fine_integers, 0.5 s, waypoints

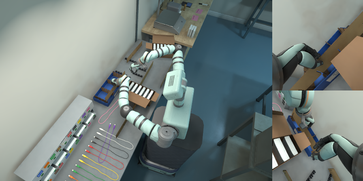R 447 -299 221, 0 0 -100, 98 17 0, 13, tips 13 26 105, 20 52 105, 6 52 106. L 583 -175 122, 13 -4 -99, -97 21 -13, 0, tips 13 -33 104, 20 -45 106, 6 -44 105. Base. Camera 156 661 1348, 15 -56 -81, -95 -31 3
44683,-29866,22069,20187,24061,67,1325,1284,2638,10467,1998,5217,10510,571,5228,10555,58313,-17505,12217,-19170,23885,-1710,0,1260,-3336,10396,1952,-4532,10567,573,-4421,10541,0,0,0

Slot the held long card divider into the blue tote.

44682,-29855,22072,20184,24060,62,1372,1212,2606,10470,1996,5224,10509,569,5302,10570,58287,-17457,10272,-19183,23882,-1709,28,1218,-4148,10098,1921,-4184,10409,528,-3981,10321,1,-2,0
